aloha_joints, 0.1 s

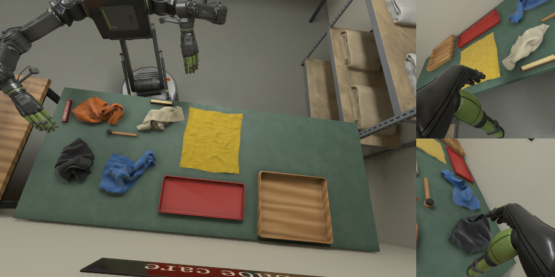R joints 81 57 -59 75 95 -55 -26, 635 -330 158, 35 11 -93, 75 57 34, 96, tips 15 -12 123, 21 106 124, 4 106 125, -13 107 122, -28 104 102. L joints 90 70 -53 121 81 -97 46, 421 304 198, 0 0 -100, -100 0 0, 96, tips 15 12 123, 21 -106 124, 4 -106 125, -13 -107 122, -28 -104 102. Torso joints 327. Base. Camera 1108 224 1005, -32 13 -94, 18 98 8
[1.563, 1.230, -0.920, 2.104, 1.408, -1.696, 0.796, 1.00, 0.015, 0.012, 0.123, 0.021, -0.106, 0.124, 0.004, -0.106, 0.125, -0.013, -0.107, 0.122, -0.028, -0.104, 0.102, 1.416, 0.996, -1.038, 1.317, 1.660, -0.966, -0.449, 1.00, 0.015, -0.012, 0.123, 0.021, 0.106, 0.124, 0.004, 0.106, 0.125, -0.013, 0.107, 0.122, -0.028, 0.104, 0.102, 0.327, 0.000, 0.000, 0.000]

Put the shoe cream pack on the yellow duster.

[1.560, 1.232, -0.921, 2.105, 1.406, -1.693, 0.796, 1.00, 0.015, 0.012, 0.123, 0.021, -0.106, 0.124, 0.004, -0.106, 0.125, -0.013, -0.107, 0.122, -0.028, -0.104, 0.102, 1.393, 0.980, -0.987, 1.274, 1.707, -1.166, -0.617, 1.00, 0.015, -0.012, 0.123, 0.021, 0.106, 0.124, 0.004, 0.106, 0.125, -0.013, 0.107, 0.122, -0.028, 0.104, 0.102, 0.328, 0.000, 0.000, 0.000]
